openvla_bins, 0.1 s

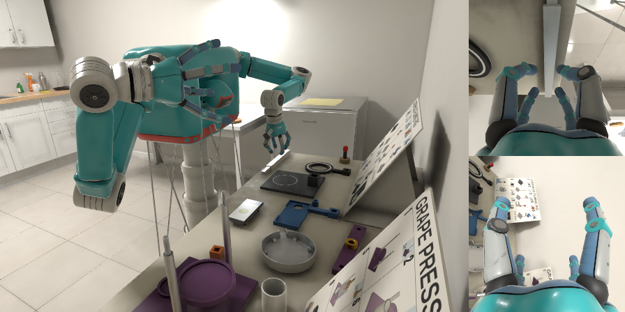R -27 -138 539, 92 -12 37, 37 -7 -93, 126, tips 0 -73 123, 72 0 123, 0 72 123, -72 0 123. L 177 -29 1168, 18 84 52, -94 30 -15, 44, tips 0 29 123, 28 0 123, 0 -28 123, -28 0 123. Base. Camera 441, -6 -94 -34

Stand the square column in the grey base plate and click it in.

128 128 128 128 128 128 255 128 128 128 128 128 128 128 128 128 128 128 128 128 129 129 128 128 128 89 128 128 128 128 128 128 128 128 128 128 128 128 128 128 128
